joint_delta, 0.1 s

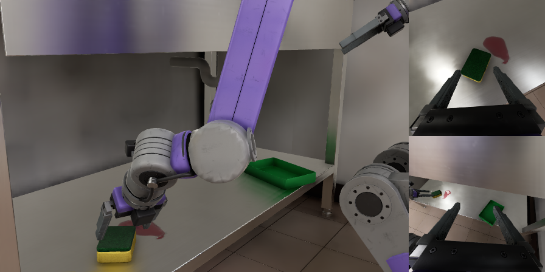R joints 32 0 149 62 55 114, 357 -241 605, 74 32 -59, 27 -95 -18, 80. L joints 25 70 153 44 52 116, 547 357 268, 62 -24 -75, -36 -93 0, 80. Torso joints 21. Camera 9 803 612, 60 -77 -23, -79 -61 1

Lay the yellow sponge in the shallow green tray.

L525529417554613346500
